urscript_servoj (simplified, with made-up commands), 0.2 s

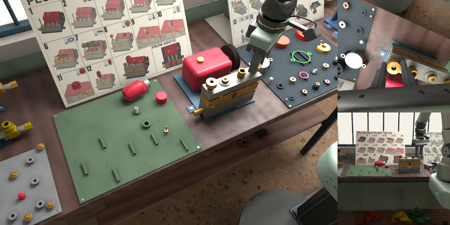R joints 60 11 -15 129 5 40 -15, 144 -355 128, 0 0 -100, 89 45 0, 27. Torso joints 531. Camera 587 5 621, -28 -53 -80, -89 45 1
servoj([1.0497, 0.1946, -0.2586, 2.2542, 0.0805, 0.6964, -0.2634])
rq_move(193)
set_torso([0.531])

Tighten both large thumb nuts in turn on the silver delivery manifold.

servoj([1.0329, 0.1948, -0.2750, 2.2544, 0.0821, 0.6963, 0.1984])
rq_move(214)
